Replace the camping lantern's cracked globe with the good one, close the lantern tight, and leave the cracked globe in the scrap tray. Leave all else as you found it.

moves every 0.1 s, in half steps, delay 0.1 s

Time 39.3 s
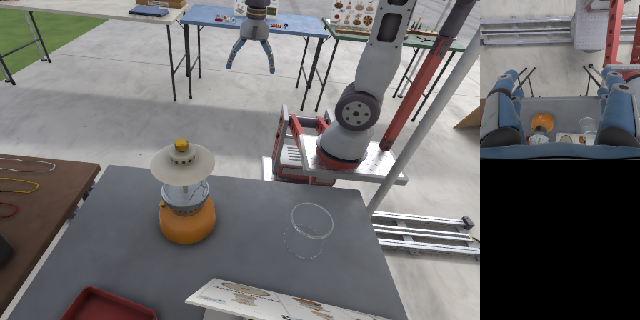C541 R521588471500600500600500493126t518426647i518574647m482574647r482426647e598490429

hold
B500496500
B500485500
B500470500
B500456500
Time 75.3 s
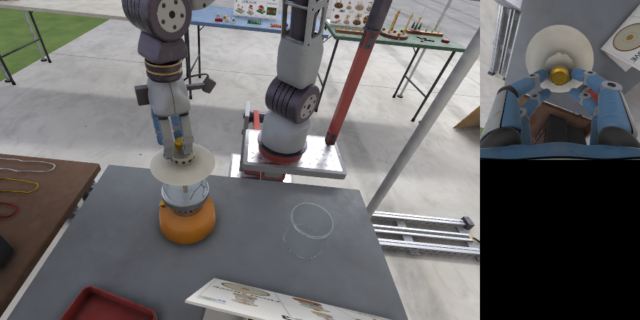C541 R474588356500600500523500403035t518474647i518526646m482524646r482476646e539491417

R502500517500620500500
R507500517500620500500
R510500515500618500500
R513498514500618500500
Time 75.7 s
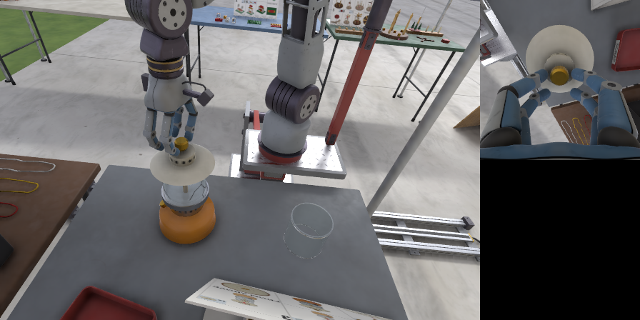C541 R475588360500600500443500418035t518474647i518526646m482525646r482475646e541491419

R515500510502620501500
R516500508502620501500
R517500502500620500500
R518498500500620500500
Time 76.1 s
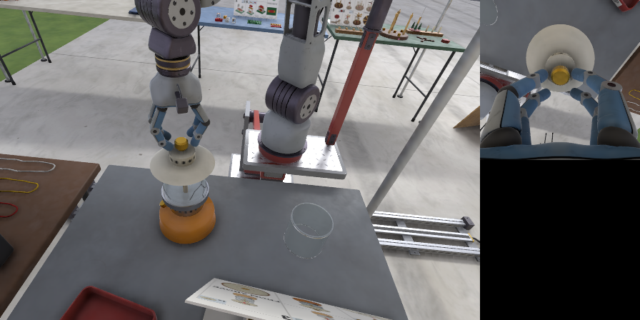C541 R478588362500600500401500488035t518474647i518526646m482525646r482475646e543490421

R518500496500620500500
R517500493500618500500
R514500487500618500500
R512500486500616500500
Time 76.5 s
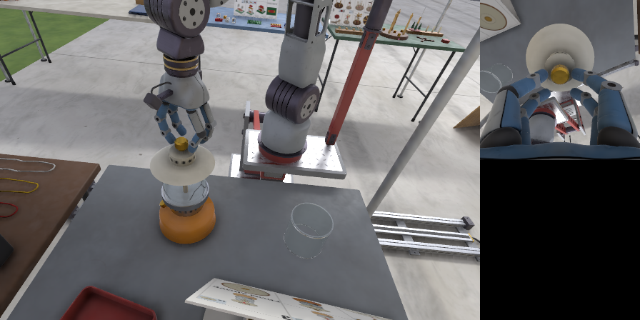C541 R482588361500600500424500565035t518474647i518526646m482525646r482475646e544490422

R507500488500596500500
R505500491500570500500
R501500494500538500500
R501500498500516500500
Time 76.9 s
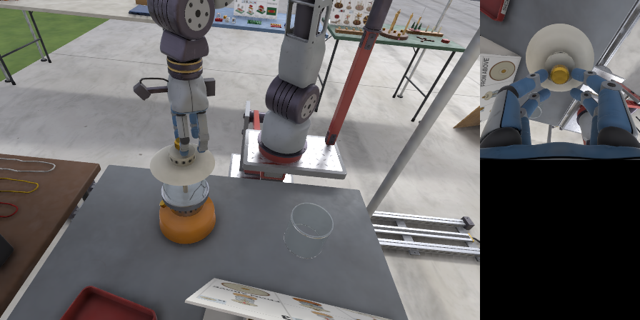C541 R483588358500600500475500597035t518474647i518526646m482525646r482475646e544490421

hold
hold
Rt500502500i500499500m500499500r500501500
Rt500505500i500496500m500496500r500504500
Ri500492500m500492500r500508500
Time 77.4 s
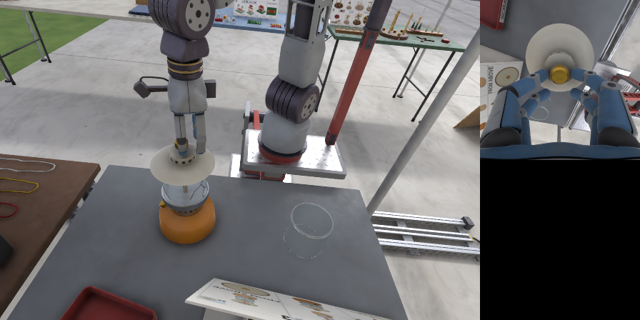C541 R483588358500600500479500598034t518476647i518525646m482524646r482476646e544490421

Rt500505500i500496500m500496500r500504500
Rt500505500i500496500m500496500r500504500
Rt500503499i500496499m500497499r500503499
Rt500508497i500487496m500488496r500512496
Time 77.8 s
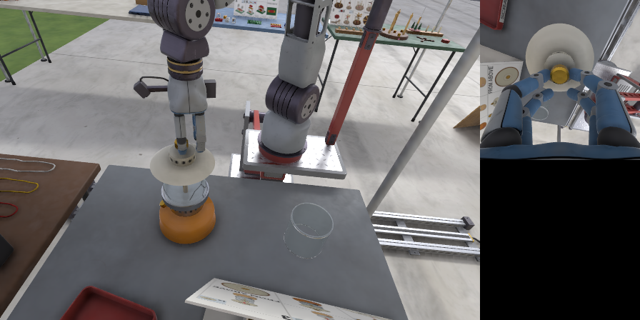C541 R483588358500600500478500598025t518480647i518521647m482518646r482482646e544490421

Rt500515494i500478491m500480492r500520492
R500500500500496500500t500517493i500475489m500480491r500520491
R498500504500476500500t500518493i500474489m500486494r500514494
R496500507500450500500
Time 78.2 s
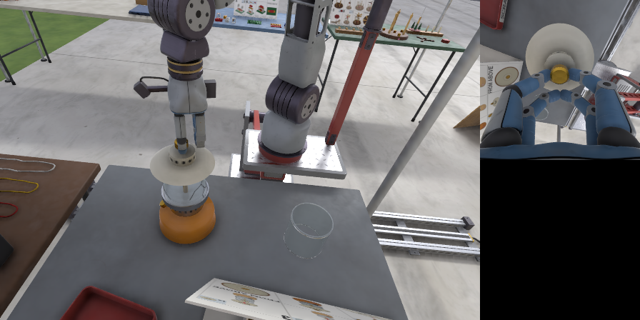C541 R483588358500600500476500597022t518481646i518519646m482506642r482494642e544490421

R494500511500420500500
R491500513500396500500
R487498511500382500500
R484498509500380500500
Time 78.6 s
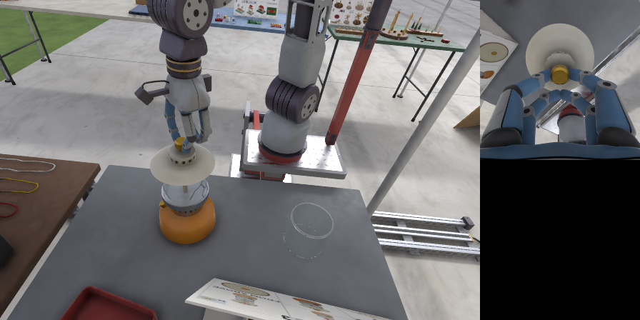C541 R482588361500600500426500567022t518481646i518519646m482506642r482494642e544490422

R484500505500380500500
R483500502500380500500
R481500497500378500500
R482500495498378499500
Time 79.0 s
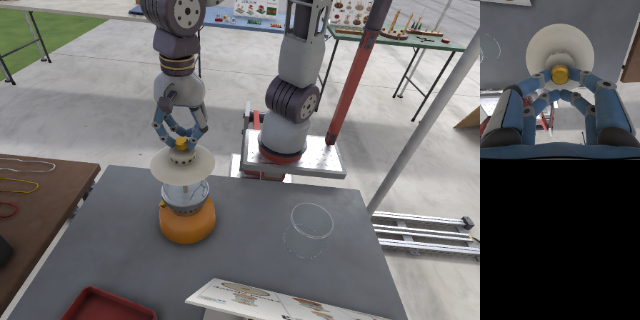C541 R478588362500600500401500489021t518482646i518519646m482506642r482494642e543490421

R485500490498380499500
R487500486500380500500
R491500484500380500500
R493500483500378500500
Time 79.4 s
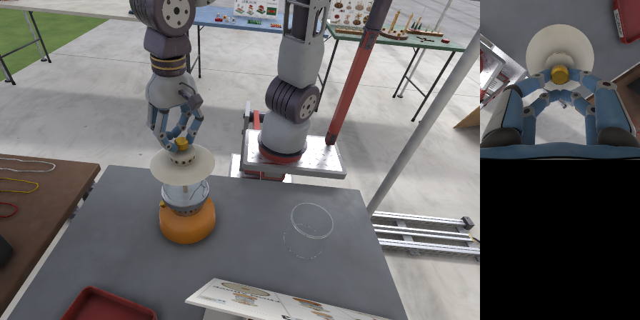C541 R475588360500600500442500418021t518481646i518519646m482506642r482494642e540491418

R497498480500378500500
R501498480500380500500
R505498482500380500500
R508498484500380500500
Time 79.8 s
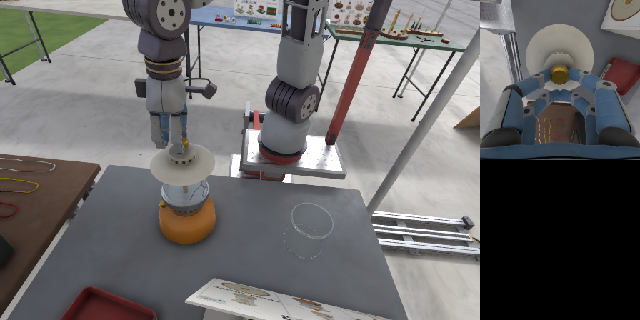C541 R474588356500600500523500403021t518481646i518519646m482506642r482494642e539491416

R513498484501380498500
R514498487501380498500
R516500491500380500500
R519498494498380499500
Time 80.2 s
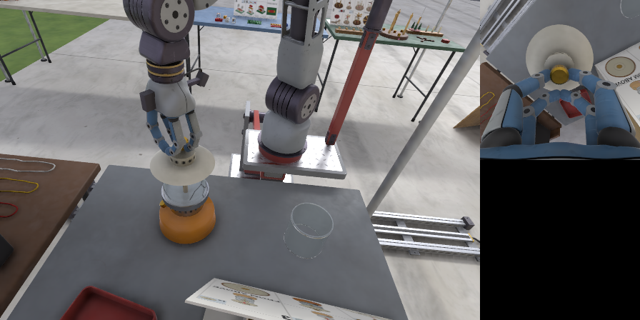C541 R476587353500600500588500452021t518481646i518519646m482506642r482494642e539491416

R519498499498380499500
R518500500501384498500
R514500503500402500500
R512500504500428500500
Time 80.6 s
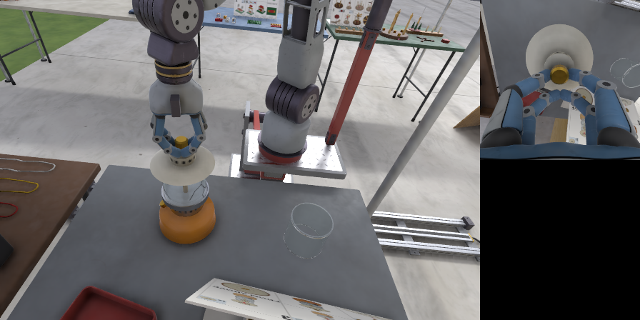C541 R480587353500600500595500532021t518481646i518519646m482506642r482494642e541491417

R507498504500462500500
R502498501500486500500
hold
hold
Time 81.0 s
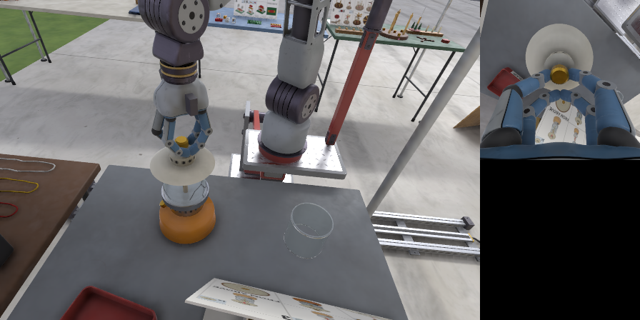C541 R481587354500600500584500554021t518481646i518519646m482506642r482494642e541491418

R500490500
R497478501
R487468502500504500500
R471466503500508500500
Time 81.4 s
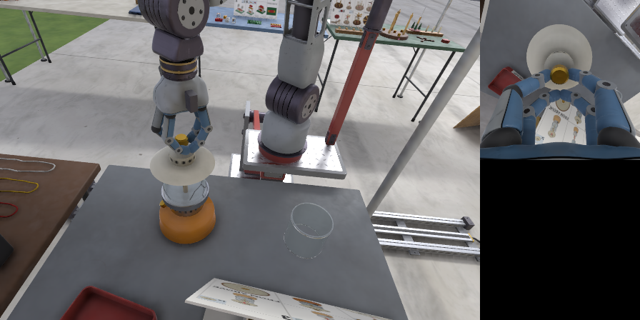C541 R481584354500600500584500554021t518481646i518519646m482506642r482494642e542490419

R440470506500516500500
R410478511500520500500
R390486514500524500500
R386494514502524501500
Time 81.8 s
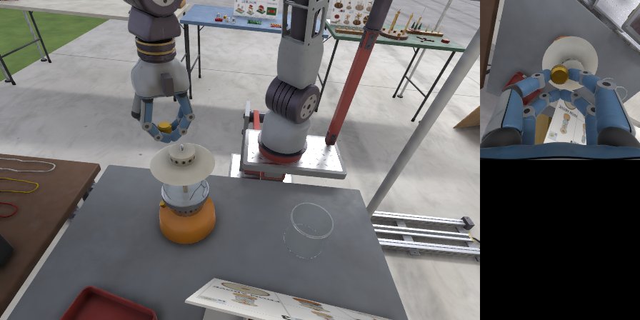C541 R467579355500600500590500544021t518481646i518519646m482506642r482494642e534492414

R389514513502526501500
R396538512500526500500
R412566512500526500500
R427586509502526501500
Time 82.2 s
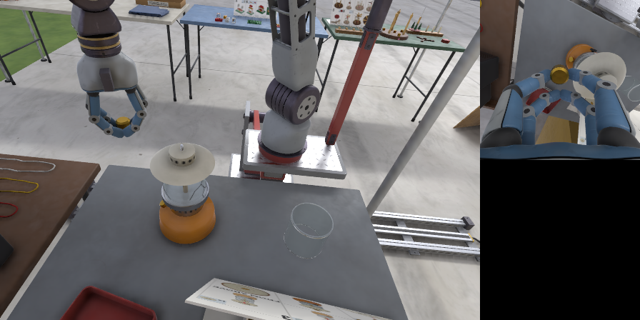C541 R445583358501600500596499527021t518481646i518519646m482506642r482494642e519497408

R444600507501526503500
R454606505499526502500
R465610506499524502500
R469612504501524503500
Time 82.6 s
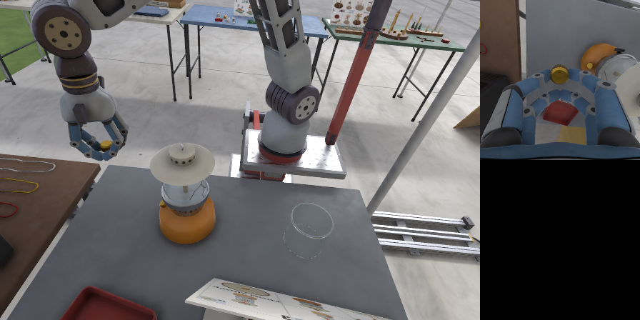C541 R434603360501600500600499509021t518481646i518519646m482506642r482494642e506503402

R475614505501526503500
R480614503500526500500
R486614501500526500500
R490614502499524502500
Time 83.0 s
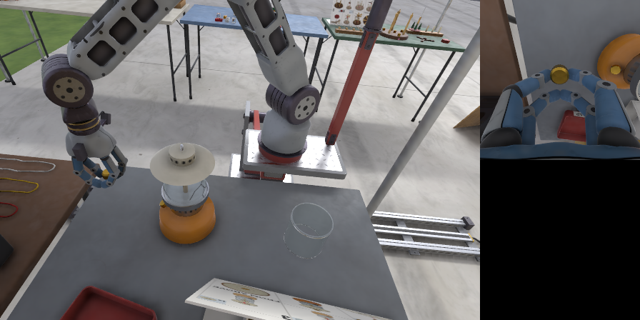C541 R429627360501600500600499491021t518481646i518519646m482506642r482494642e495512397

R495606502499522502500
R496590503499520502500
R497566501500514500500
R500544500500508500500
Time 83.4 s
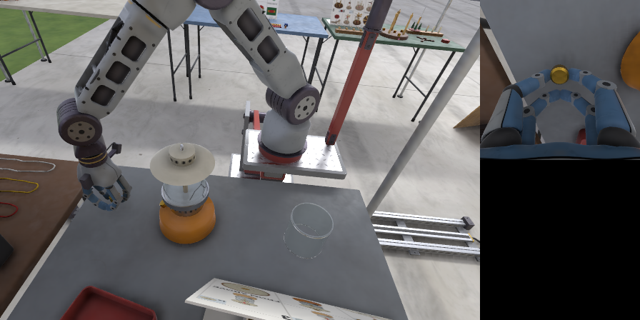C541 R428647361500600500597500476021t518481646i518519646m482506642r482494642e487520393

R500528500
R500520500
hold
R500504500
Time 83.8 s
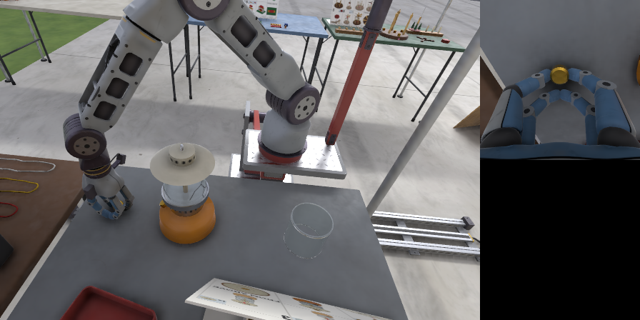C541 R427653361500600500596500474021t518481646i518519646m482506642r482494642e485522392

hold
Ri499475489
Rt501514495i499481493m500491496r500509496
R500502500t500505499i500493499m500497499r500503499
Rt500499500i500500501m500501500r500499500
R500500500i500501500
R500498500
R500486500t500499500i500500499m500501500r500499500
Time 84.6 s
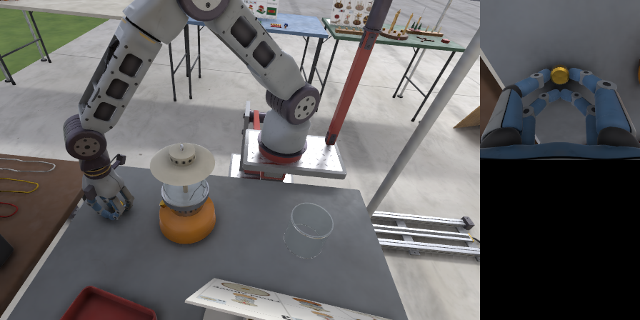C541 R427653361500600500596500474025t518479647i518521647m482507643r482493643e485522392

R500472500500502500500t500497500i500502499m500503500r500497500
R500446500500504500500t500493500i500506500m500511502r500489502
R500424500500508500500t500491500i500510500m500517503r500483503
R500402500500512500500t500490500i500511500m500520503r500480503
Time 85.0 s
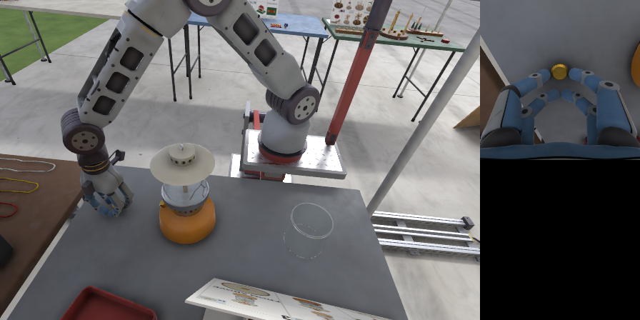C541 R427645361500600500596500472034t518474647i518524646m482514644r482486644e489517394

R501392498500514500500t500489500i500512500m500519502r500481502
R501386498500516500500t500489500i500511500m500516501r500484501
R503386499500518500500t500489500i500512500m500514501r500486501
R510386498501518498500t500489500i500512500m500513500r500487500
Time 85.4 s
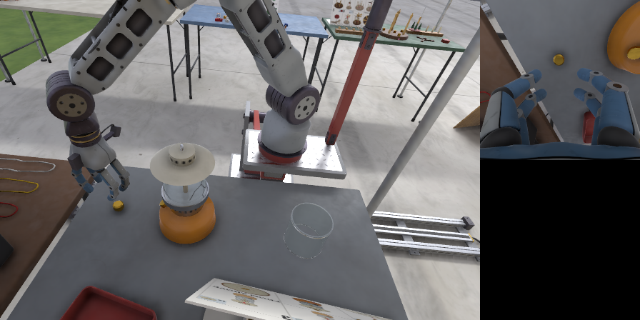C541 R428623361500600500592500462062t518461647i518538647m482536646r482464646e499508399

R517386498501516498500t500490500i500511500m500512500r500488500
R529390497500516500500t500494500i500506500
R542394498500518500500t500498500
R563408497501518498500
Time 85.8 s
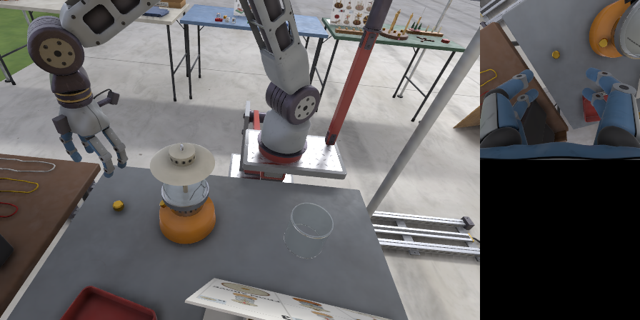C541 R432600360499600500587500451084t518450647i518549647m482548647r482451647e510501404

R580424495501518498500
R596444495500516500500
R606462493500516500500
R612478494501518498500
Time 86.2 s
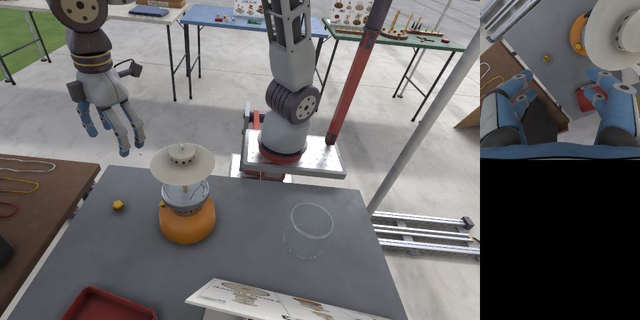C541 R449586359499600500581500441084t518450647i518550647m482549647r482451647e526494411

R612488494501518498500
R600494495501514498500
R584498495501512498500
R564500495499510497500
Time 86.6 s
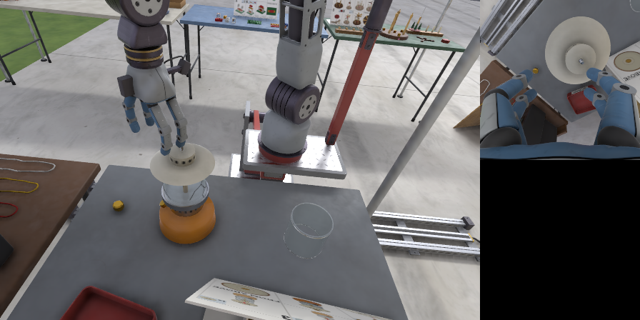C541 R471583358499600501573501432084t518450647i518550647m482549647r482451647e539491417

R547500498498508499500
R523502499
hold
R500500500
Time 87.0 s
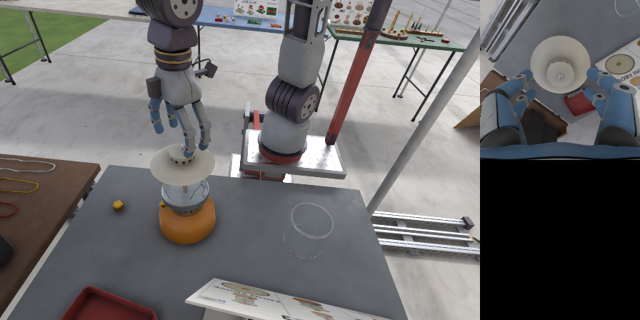C541 R479584357499600500570500429084t518450647i518550647m482549647r482451647e542490420

hold
R500502500t500503500i500498500m500498500r500502500
R500510500t500507500i500495500m500495500r500505500
R501522498t500510500i500492500m500491500r500509500
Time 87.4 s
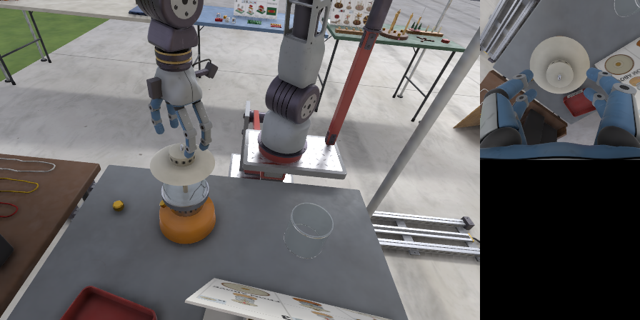C541 R479584357500600500570500429079t518453647i518548647m482548647r482452647e542490420

R501538498t500510500i500490500m500489500r500511500
R501550498i500489500m500489500r500511500
R500546500t500506500i500488500m500489500r500511500
R500532500t500508500i500488500m500488500r500511500
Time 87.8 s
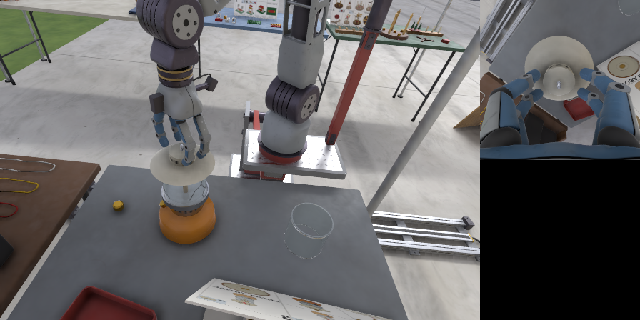C541 R479593357500600500570500429056t518463647i518535647m482535647r482465647e540491417

R499514502t500510500i500489500m500489500r500511500
Rt500506500i500495500m500495500r500505500
R500500500t500506500i500499500m500500499r500499500
Rt500505498i500493498m500493498r500507498
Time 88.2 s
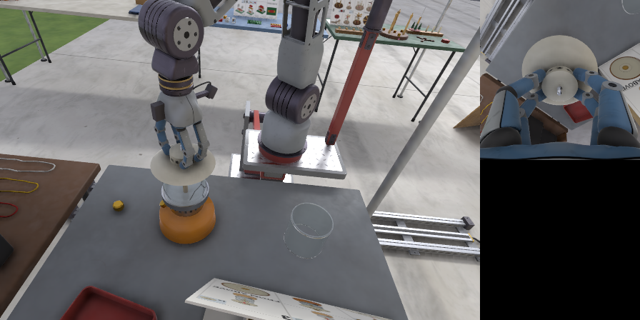C541 R479595357500600500570500429041t518471647i518529647m482528647r482471647e539491417

Rt500511496i500483495m500483495r500517495
Rt500513496i500480494m500480494r500520494
Rm500481495
hold
Rm500482495
hold
R500498500
R500490500t500513496i500480494m500480494r500520494
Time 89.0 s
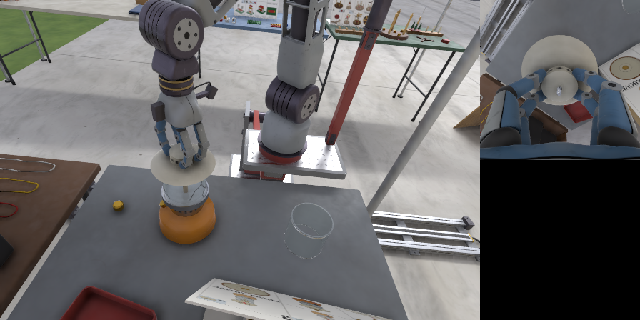C541 R479595357500600500570500429038t518473646i518527646m482526646r482473646e539491417

R500480500
R500472500t500514496i500479493r500521493
R500466500m500479493r500522493
R500450500i500478493
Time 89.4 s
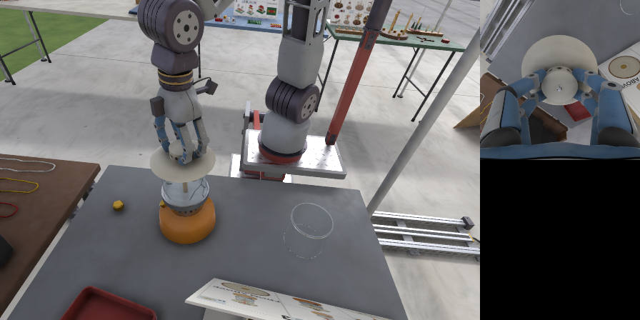C541 R479591357500600500570500429038t518473646i518526646m482526646r482473646e541491418

R500440500t500516495i500476492m500476492r500524492
R500448500t500517495i500475491m500475491r500526491
R500464500
R500482500
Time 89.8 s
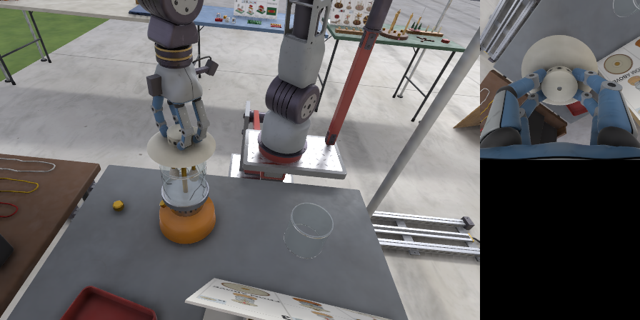C541 R479580357500600500570500429037t519473646i518526646m482526646r482473646e543490421

R500492500
hold
hold
R506492497
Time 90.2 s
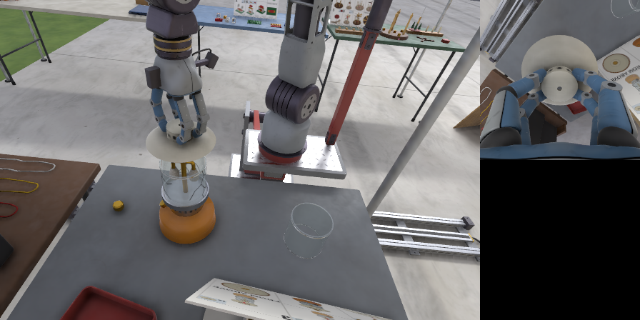C541 R479579357500600500570500429037t519473646i518526646m482526646r482473646e544490421

R515484492500504500500
R536478483500508500500
R560478473500510500500
R583484463500514500500
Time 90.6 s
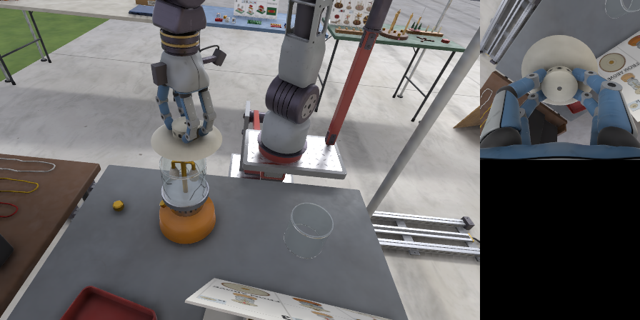C541 R486575354500600500567500426037t519473646i518526646m482526646r482473646e546490423

R595500458501516498500
R592530459501516498500
R581558464500516500500
R565580471498516499500
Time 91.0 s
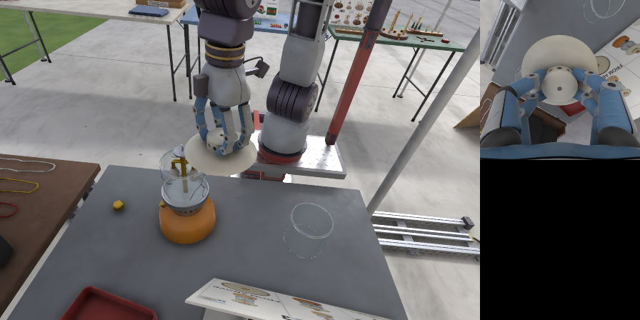C541 R504580346499600501558501419037t519473646i518526646m482526646r482473646e549490424

R553592476498518499500
R543600482499518497500
R535606485501516498500
R529606488500516500500
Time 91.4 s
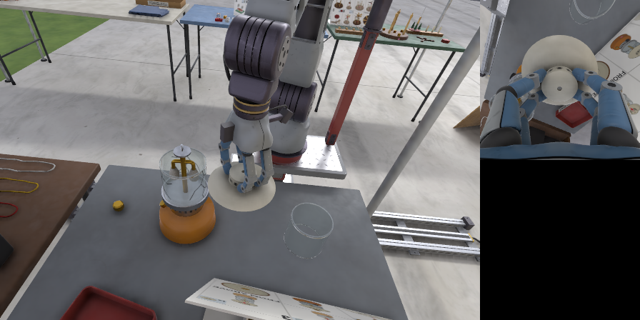C541 R513600341500600501548501412037t519473646i518526646m482526646r482473646e546490416

R524608488498516499500
R520608492498516499500
R516610495500516500500
R514610496500518500500
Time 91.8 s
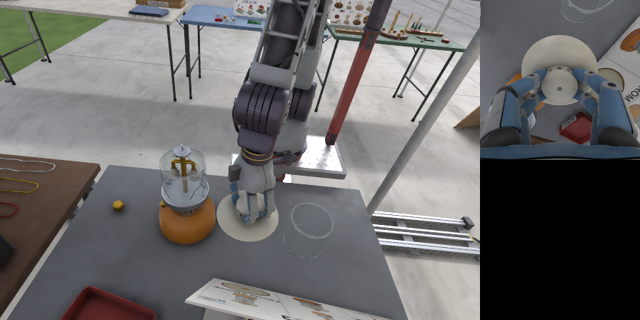C541 R517623340500600501537501407037t519473646i518526646m482526646r482473646e541494402

R511608497498516499500
R505596498497514501500
R503580499499512502500i501475491m501475491r501526491
R502558501500508500500i501475491m501475491r501526491
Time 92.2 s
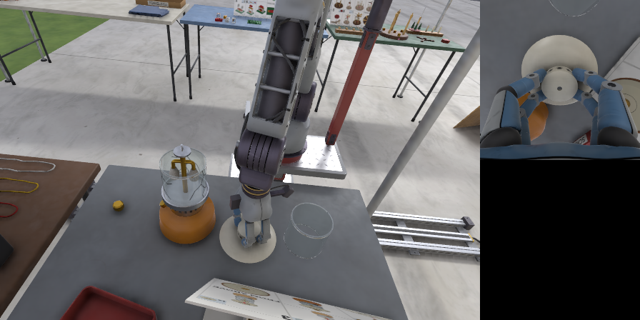C541 R519643339500600500527500404037t519473646i518526646m482526646r482473646e536500386

R500540500500504500500i501475491m501475491r501526491
R500524500i501475491m501475491r501526491
R500520500t499517495i501475491m501475491r501526491
Ri501475491m501475491r501526491
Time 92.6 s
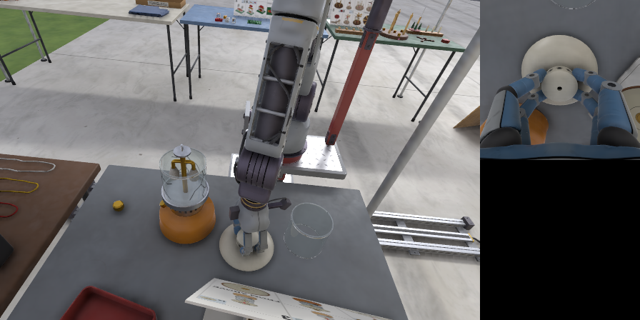C541 R519649339500600500526500403037t519473646i518526646m482525646r482473646e534503380

Ri501475491m501476491r501526491
Ri502475491m502476491r502526491
Ri502475491m502476491r502526491
R500504500t500513496i501481494m501481494r501520494
Rt500504499i500493499m500493499r500507499
R500502500t500499500i500500501m500500501r500500501
R500500500i500501500m500501500r500499500
R500498500
R500488500t500499500i500500499m500501499r500500499
R500472500t500497500i500502500m500502500r500498500
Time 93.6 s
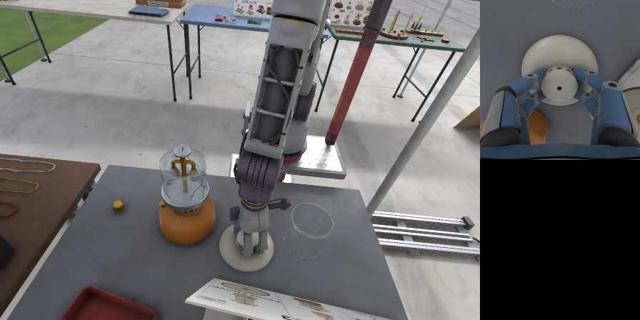C541 R519649339500600500526500403042t519471647i518528647m482528646r482471647e534503381

R498444499500498500500t500493500i500507500m500507500r500494500
R497420501500494500500t500491500i500512500m500511500r500489500
R495400502500488500500t500490500i500512500m500512500r500488500
R492390502500482500500t500489500i500512500m500512500r500489500
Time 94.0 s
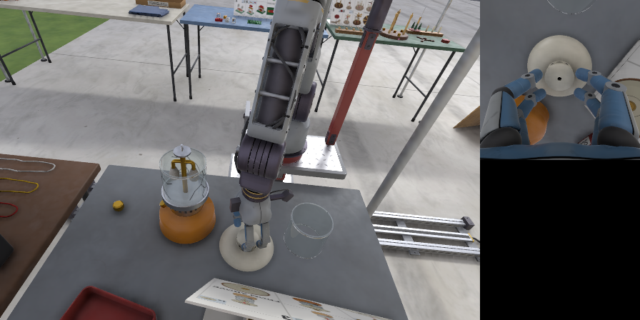C541 R519637339500600500528500404058t519463647i518537647m482536646r482463647e539496393

R488384505500482500500t500489500i500511500m500512500r500489500
R483384507501482498500t500489500i500511500m500512500r500489500
R476386510501482498500t500489500i500511500m500512500r500489500
R471388512502482501500t500489500i500511500m500511500r500489500
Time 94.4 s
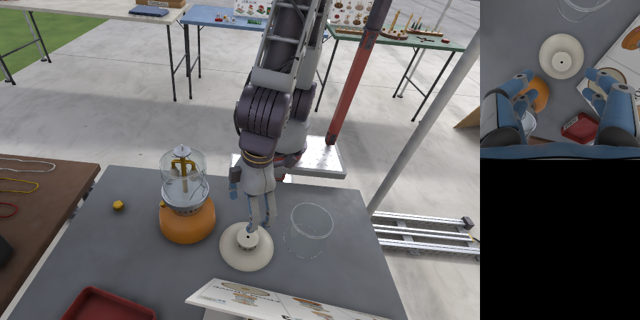C541 R516613340500600500540500409086t519449647i518550647m482550647r482450647e544491411

R465390515502482501500t500489500i500511500m500511500r500488500
R458394519502480501500t500489500i500512500m500511500r500488500
R447398524501480498500t500489500i500512500m500511500r500489500
R437406528500482500500t500491500i500511500m500511500r500489500
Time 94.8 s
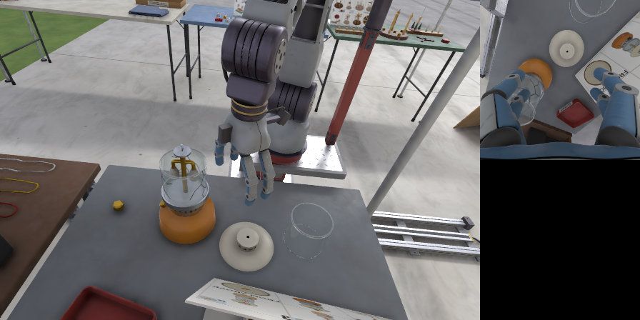C541 R508591344500600500552500415115t519434647i518565647m482565647r482435647e548490422

R423424534500482500500t500494500
R413446540502482501500i500503500
R405486542502482501500m500501500
R408522541502482501500
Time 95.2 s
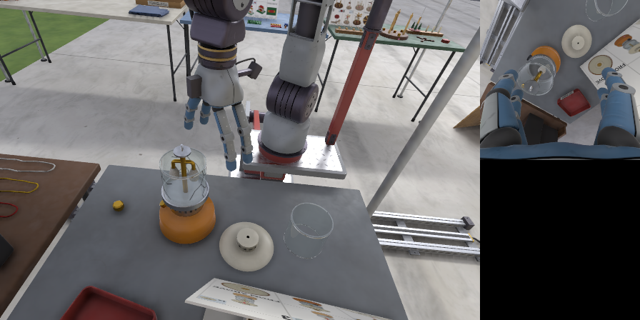C541 R492576351501600500563499422126t519426647i518574647m482574647r482426647e547490423

R426554533502486501500
R452568522502490501500
R476560510
R494542503499498502500
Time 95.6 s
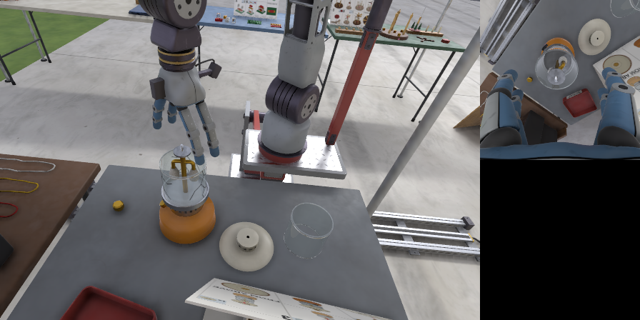C541 R479587357501600500570500428126t519426647i518574647m482574647r482426647e541491418

R500520500
hold
hold
hold
R500514500t500504500i500496500m500496500r500504500
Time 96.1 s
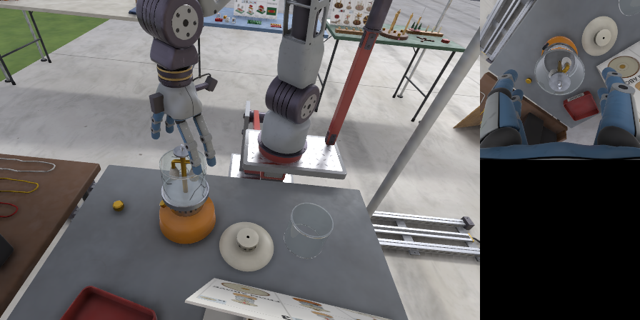C541 R479591357500600500570500429126t519426647i518574647m482574647r482426647e541491418

R501528498t500507500i500493500m500493500r500507500
R501552498t500510500i500491500m500490500r500510500
R500564500t500510500i500490500m500490500r500510500
R500558500t500509500i500490500m500490500r500510500
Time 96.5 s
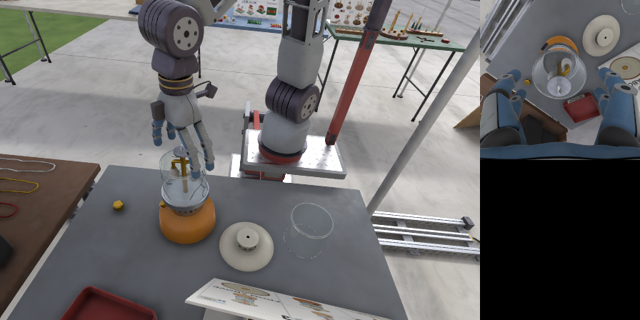C541 R479598357500600500570500429114t519435647i518565647m482565647r482435647e538491415

R500540500t500506499i500490499m500490499r500510499
R500520500t500505499i500490499m500490499r500510499
R500508500t500505500i500496500m500496500r500498500
Rt500507500i500501500m500501500
